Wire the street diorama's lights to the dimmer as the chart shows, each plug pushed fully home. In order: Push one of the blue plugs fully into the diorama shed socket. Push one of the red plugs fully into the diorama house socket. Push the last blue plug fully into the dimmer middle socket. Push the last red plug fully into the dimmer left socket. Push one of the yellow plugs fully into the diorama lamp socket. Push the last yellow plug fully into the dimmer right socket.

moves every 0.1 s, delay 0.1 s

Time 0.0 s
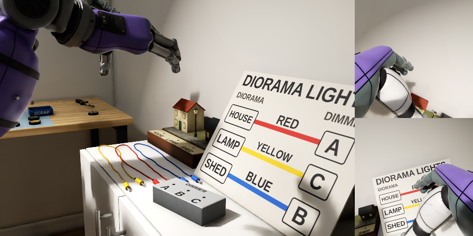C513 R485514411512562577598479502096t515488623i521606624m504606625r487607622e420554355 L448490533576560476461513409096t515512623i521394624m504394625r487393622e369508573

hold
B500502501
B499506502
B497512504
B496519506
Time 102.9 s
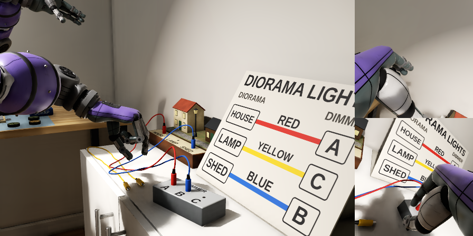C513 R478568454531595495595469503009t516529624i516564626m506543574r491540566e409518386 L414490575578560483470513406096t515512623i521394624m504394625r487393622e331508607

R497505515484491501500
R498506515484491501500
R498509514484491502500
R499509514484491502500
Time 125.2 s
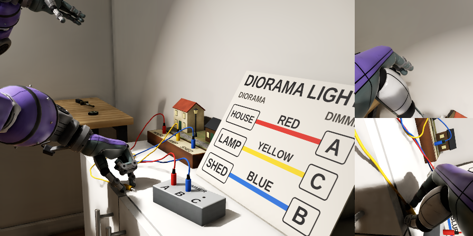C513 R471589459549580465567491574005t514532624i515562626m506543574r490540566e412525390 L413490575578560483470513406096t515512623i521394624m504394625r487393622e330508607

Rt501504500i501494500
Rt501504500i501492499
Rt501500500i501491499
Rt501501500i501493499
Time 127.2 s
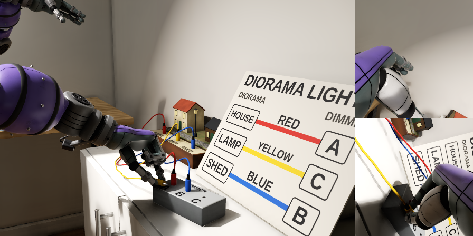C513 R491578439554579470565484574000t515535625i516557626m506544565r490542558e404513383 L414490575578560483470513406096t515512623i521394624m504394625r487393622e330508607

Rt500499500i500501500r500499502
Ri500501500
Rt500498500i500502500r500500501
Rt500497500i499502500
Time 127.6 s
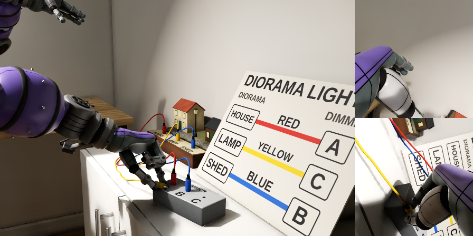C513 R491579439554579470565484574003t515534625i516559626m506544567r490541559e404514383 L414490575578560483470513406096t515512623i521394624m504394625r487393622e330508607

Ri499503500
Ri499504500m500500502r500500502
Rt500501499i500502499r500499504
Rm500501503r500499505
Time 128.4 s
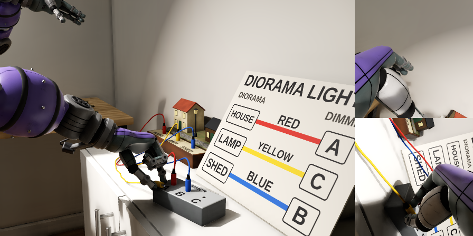C513 R491579438554579470565484574006t515532624i515562625m507545571r490540565e404513383 L414490575578560483470513406096t515512623i521394624m504394625r487393622e330508607

Rm500500502
hold
Rm500500501
Rm500499501
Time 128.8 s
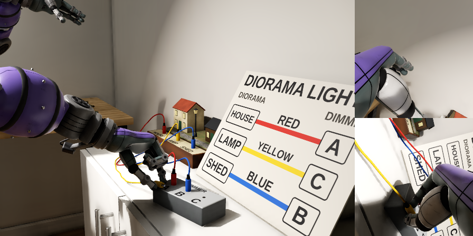C513 R491579438554579470565484574005t515532624i516561625m507545573r490540566e404513383 L414490575578560483470513406096t515512623i521394624m504394625r487393622e330508607

hold
R500500500500501500500m500499501
R501500501498506499500
R501500502495510499500
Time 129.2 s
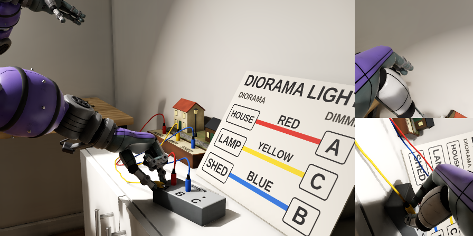C513 R491579438553579469566484573005t515532624i516561625m507544574r490540566e404514383 L414490575578560483470513406096t515512623i521394624m504394625r487393622e330508607

R500501503494512499500
R500501503494512499500
hold
R500500501499502499500
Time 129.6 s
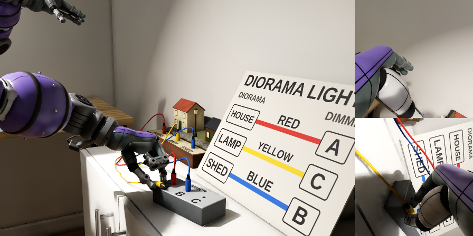C513 R491579439548575455577488563005t515532624i516561625m507543574r490540566e409519386 L414490575578560483470513405096t515512623i521394624m504394625r487393622e330508607

hold
Rt500503500i500498500
Rt500505500i500496500
Rt500505500i500495500
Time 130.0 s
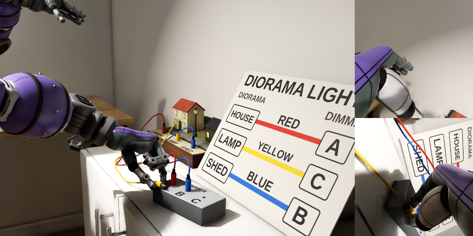C513 R491579439549575454577487562003t515533624i516560625m507543574r490540566e409519387 L414490575578560483470513406096t515512623i521394624m504394625r487393622e330508607

Rt500501500i500497500
Rt501504498i501496498
Rt501509497i501492497m500500497r500500497
Rt502511496i502491496
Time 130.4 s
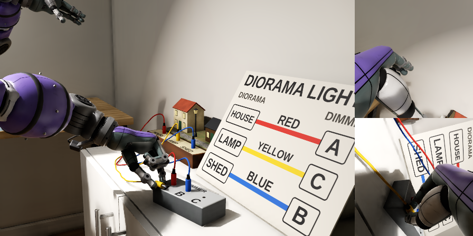C513 R491579439549575454577487562001t515535624i516558625m507543574r490540566e409519387 L414490575578560483470513406096t515512623i521394624m504394625r487393622e330508607

Rt501510497m500500497r500500497
Rm500500497r500500497
Rm500500497
Rm500500497r500500497
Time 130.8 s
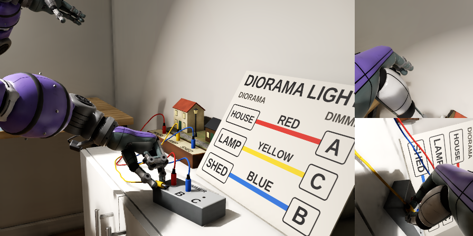C513 R491579439549575455577487562000t515536624i516558625m507544570r490540562e409519387 L414490575578560483470513406096t515512623i521394624m504394625r487393622e330508607

R500499500t501512496i501489496m500500497r500500497
R499494499501501500500t502518493i502483493m500500497
R499488498503502500500t502520492i503481492m500500497r500501498
R499483495508505500500t503520492m500500497r500501498
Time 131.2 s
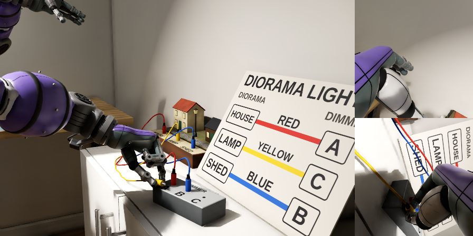C513 R490577439548575455578487561000t515537624i516558625m507544566r490540558e409519386 L414490575578560483470513406096t515512623i521394624m504394625r487393622e330508607

R500480493514508500500i504480492
R501480492517509500500t503519493m500501498r500501499
R503482490517509500500
R504485490517509499500
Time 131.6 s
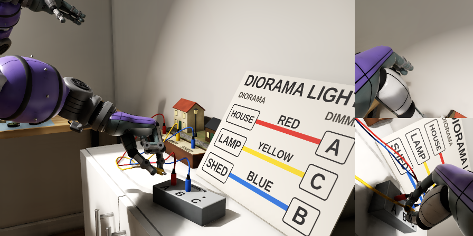C513 R490570436544583466584476548000t513538623i524556625m507544563r490542557e405514383 L414490575578560483470513406096t515512623i521394624m504394625r487393622e330508607

R505487489517510499500t508518493i495481491r500501499
R506489489517510500500
R506491489517509500500t512517494
R507492489517509499500t513518493i501481492
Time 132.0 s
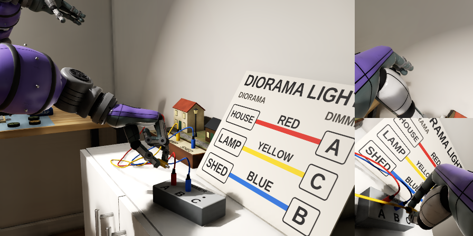C513 R493565432540590482589466529000t510538623i517557625m507545563r490543556e402509381 L414490575578560483470513406096t515512623i521394624m504394625r487393622e330508607

R507494488517509499500
R507495488516509500500t505521492i503482493e495501497
R508495489516509500500e495502497
R508496489517509499500t498520492i503482492e496499498
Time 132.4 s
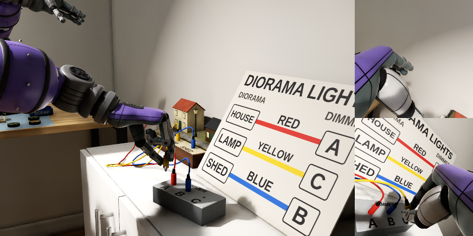C513 R496562428539592499592461507000t521537624i516557625m507545563r490543556e399508380 L414490575578560483470513406096t515512623i521394624m504394625r487393622e330508607

R508499488517510499500
R509499489517510499500
R509499490517509499500
R509500490517509500500t498518493i504481492
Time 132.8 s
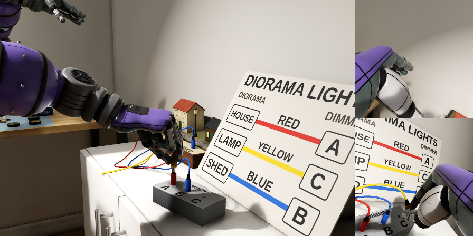C513 R499561424541590517591462484000t520538624i516557625m507545563r490543556e397508379 L414490575578560483470513406096t515512623i521394624m504394625r487393622e330508607

R509501490517509500500
R509502491516510499500t497518493
R509503492516510499500t498516494i500483493
R509503493517509500500
